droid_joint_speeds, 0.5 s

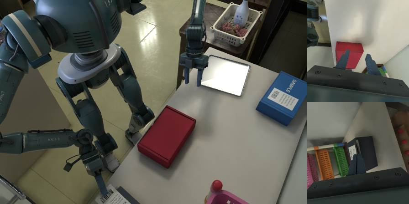R joints 54 56 -108 112 -17 -73 15, 455 -297 814, 82 -24 -51, -54 -8 -83, 0. L joints 59 82 -86 131 61 -47 -19, 363 255 896, 34 -30 -89, 92 28 26, 46. Torso joints 435. Base. Camera 796 -312 1734, -46 36 -81, 66 75 -4

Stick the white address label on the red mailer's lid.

[0.11, 0.11, 0.06, 0.19, 0.12, -0.03, -0.15, 1.00, 0.00, 0.00, 0.00, 0.00, 0.01, 0.00, 0.00, 0.95, 0.000, 0.000, 0.000, 0.000]
